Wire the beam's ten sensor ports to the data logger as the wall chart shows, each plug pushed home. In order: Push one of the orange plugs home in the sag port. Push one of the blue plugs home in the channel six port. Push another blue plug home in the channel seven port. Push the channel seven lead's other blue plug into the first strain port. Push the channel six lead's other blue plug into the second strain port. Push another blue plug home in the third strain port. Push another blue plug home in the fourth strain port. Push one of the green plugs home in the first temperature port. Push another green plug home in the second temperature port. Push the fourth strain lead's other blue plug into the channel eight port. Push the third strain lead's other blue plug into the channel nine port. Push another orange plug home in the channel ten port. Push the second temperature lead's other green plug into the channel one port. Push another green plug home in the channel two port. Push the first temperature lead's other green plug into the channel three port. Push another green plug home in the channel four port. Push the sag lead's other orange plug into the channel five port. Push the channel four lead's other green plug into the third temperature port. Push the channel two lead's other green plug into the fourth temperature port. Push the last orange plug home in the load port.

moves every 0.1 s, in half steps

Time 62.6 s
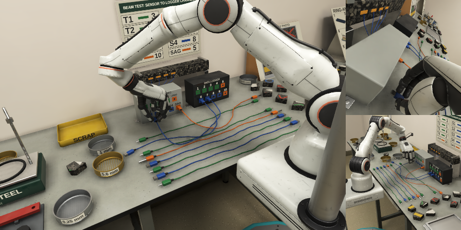C529 R469622464498600503591500542009t522553675i533583677m508583677r485561579l469559573e529516405

R500502502500500500500
hold
hold
R493500514502492498500
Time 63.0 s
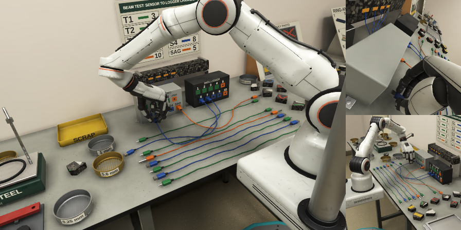C529 R469623464498600503591500542009t522553675i533583677m508583677r485561579l469559573e529516405

R483500526502486498500t501523491m500488494
R485500524
R491496516
R496498511
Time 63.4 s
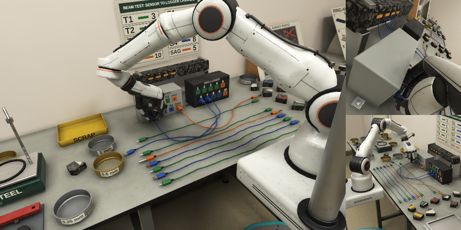C529 R466623469500600504588499547009t522553675i533583677m509583677r485561579l469559573e527520407

R498496509
R499498506
R499498506
R499498506
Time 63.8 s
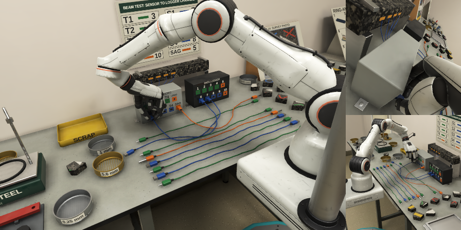C529 R465623471499600504588499547009t521553675i533583677m509583677r485561579l469559573e526521407

R500496508
hold
R499498506502498502500
hold
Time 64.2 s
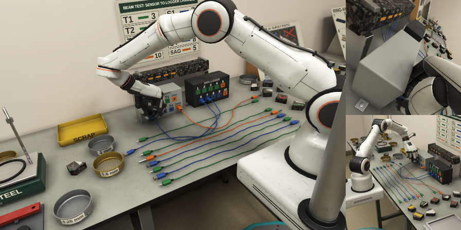C529 R465623471499600504588499547009t520553675i533583677m509583677r485561579l469559573e526521408

R499496504
hold
R500496500t504523492i499490497
R503496495
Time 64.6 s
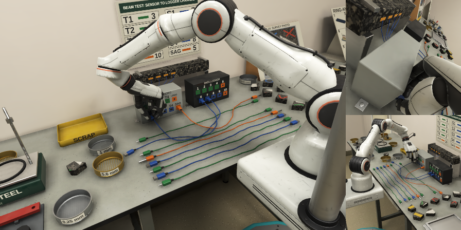C529 R465623471499600504588499548009t520553675i533583677m509583677r485561579l469559573e526521407

R508496488
R511498483
R512498479
R511496477
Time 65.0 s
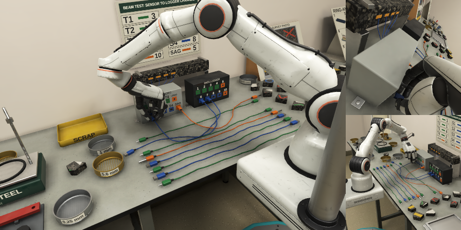C529 R466623468499600504588499548009t521553675i533583677m509583677r485561579l469559573e528518406

R513498477
R514498479
R509498486500500498500
hold
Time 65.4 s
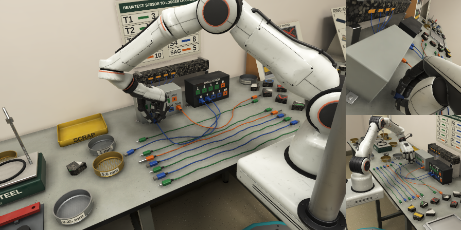C529 R468623464499600505588499548009t521553675i533583677m509583677r485561579l469559573e529515404

hold
hold
R495498515498508502500
R490500531497514507500
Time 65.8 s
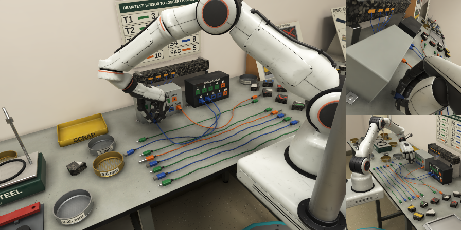C529 R468623465499600504589499546009t521553675i533583677m509583677r485561579l469559573e528517405

R492500530
R494498518
R496498509
R498498509
